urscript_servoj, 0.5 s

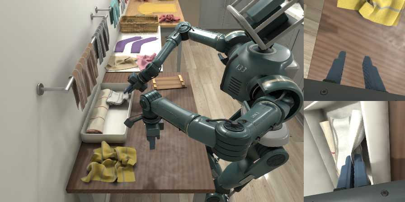R joints 96 43 -121 97 -142 45 -5, 619 -231 66, 72 0 -69, -69 0 -72, 3. L joints 106 47 -108 100 -81 83 -121, 472 226 143, 0 1 -100, 14 -99 -1, 32. Torso joints 356. Base. Camera 459 842 819, 1 -80 -61, -100 0 -2
servoj([1.6795, 0.7525, -2.1129, 1.6846, -2.4779, 0.7798, -0.0813]) # right
rq_move(248) # right
servoj([1.8483, 0.8240, -1.8766, 1.7513, -1.4095, 1.4431, -2.1113]) # left
rq_move(181) # left
set_torso([0.356])
set_base([0.000, 0.000, 0.0000])

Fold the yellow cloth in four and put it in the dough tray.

servoj([1.6962, 0.7480, -2.1069, 1.6651, -2.4395, 0.7678, -0.1111]) # right
rq_move(186) # right
